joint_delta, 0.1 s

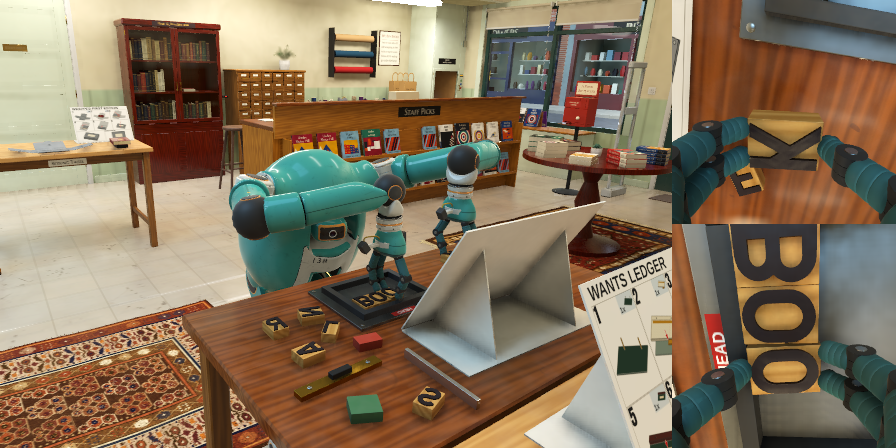R joints 114 54 -65 102 -87 97 72, 513 -88 38, 7 1 -100, -100 -2 -7, 45, tips 0 -31 145, 12 31 147, -12 32 147. L joints 129 59 -79 95 -72 93 -108, 521 110 90, 1 -1 -100, -99 -12 -1, 45, tips 0 32 145, 12 -31 146, -12 -31 146. Torso joints 368. Base. Camera 1309 -785 529, -79 54 -30, 56 83 2

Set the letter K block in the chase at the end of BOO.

R498503500499500499496485t500516495i500486497m500486497 L500499500499500500500485t500483496i500513497m500513497
